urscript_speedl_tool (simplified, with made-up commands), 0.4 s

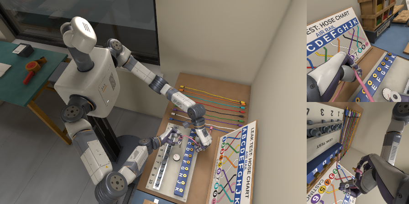R 79 1039 489, 94 28 -18, 19 0 98, 0, tips 18 37 103, 21 58 109, 6 46 62, -10 44 56, -22 42 51. L 156 1064 432, -28 93 -26, -67 0 74, 0, tips 13 -40 125, 18 -48 125, 6 -45 63, -10 -43 56, -22 -41 51. Base. Camera 1203, -7 81 58, 100 8 0

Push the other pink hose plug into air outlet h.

right: speedl(in_tool([0.000, 0.000, 0.000, 0.00, 0.00, 0.00]), a=5)
right: rq_move(254)
right: set_thumb([0.000, 0.000, 0.000])
right: set_index([0.000, 0.000, 0.000])
right: set_middle([0.000, 0.000, 0.000])
right: set_ring([0.000, 0.000, 0.000])
right: set_little([0.000, 0.000, 0.000])
left: speedl(in_tool([0.000, 0.000, 0.000, 0.00, 0.00, 0.00]), a=5)
left: rq_move(255)
left: set_thumb([0.000, 0.000, 0.000])
left: set_index([0.000, 0.000, 0.000])
left: set_middle([0.000, 0.000, 0.000])
left: set_ring([0.000, 0.000, 0.000])
left: set_little([0.000, 0.000, 0.000])
set_base([0.000, 0.000, -0.449])
